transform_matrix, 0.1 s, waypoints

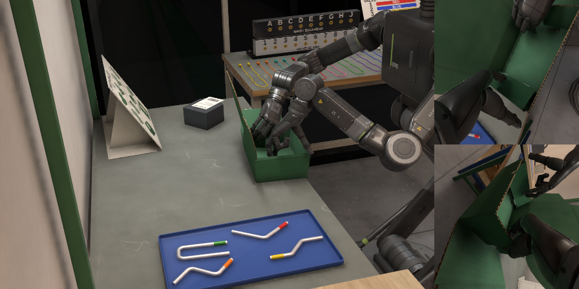R 522 -116 889, 57 -10 -82, 19 98 1, 0, tips 15 38 123, 21 51 126, 5 50 123, -12 48 120, -27 53 109. L 489 112 937, -16 23 -96, -79 56 26, 96, tips 15 12 123, 23 -106 124, 6 -108 126, -10 -40 66, -22 -39 60. Base. Camera 959 1402 1646, -17 -88 -44, -98 21 -6
right matrix: -0.802 0.186 0.568 0.522 0.160 0.982 -0.096 -0.116 -0.576 0.014 -0.817 0.889; gripper: 0.000; thumb: 0.015 0.038 0.123; index: 0.021 0.051 0.126; middle: 0.005 0.050 0.123; ring: -0.012 0.048 0.120; little: -0.027 0.053 0.109
left matrix: -0.595 -0.788 -0.158 0.489 -0.798 0.557 0.230 0.112 -0.093 0.263 -0.960 0.937; gripper: 0.096; thumb: 0.015 0.012 0.123; index: 0.023 -0.106 0.124; middle: 0.006 -0.108 0.126; ring: -0.010 -0.040 0.066; little: -0.022 -0.039 0.060
base: 0.000 0.000 0.000

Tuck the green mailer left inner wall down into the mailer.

right matrix: -0.818 0.185 0.544 0.521 0.155 0.983 -0.102 -0.118 -0.554 0.001 -0.833 0.877; gripper: 0.001; thumb: 0.019 0.067 0.109; index: 0.019 0.031 0.117; middle: 0.005 0.045 0.121; ring: -0.012 0.047 0.120; little: -0.026 0.052 0.109
left matrix: -0.623 -0.768 -0.148 0.491 -0.778 0.586 0.228 0.115 -0.088 0.257 -0.962 0.934; gripper: 0.091; thumb: 0.015 0.005 0.124; index: 0.023 -0.098 0.125; middle: 0.006 -0.097 0.126; little: -0.021 -0.039 0.060
base: 0.001 0.000 0.000
